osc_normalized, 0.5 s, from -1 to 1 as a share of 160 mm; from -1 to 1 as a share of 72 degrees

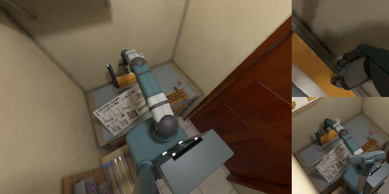R 750 -59 940, -35 -7 -93, 93 4 -35, 17, tips 15 31 125, 24 62 126, 7 63 126. Base. Camera 0 140 1695, 45 -25 -86, -49 -87 0

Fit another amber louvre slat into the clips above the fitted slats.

[-0.531, -0.438, 0.227, -0.077, -0.080, 0.067, 0.68, 0.000, 0.000, 0.000, 0.000, -0.010, -0.001, 0.000, 0.000, 0.000, 0.000, 0.000, 0.000]
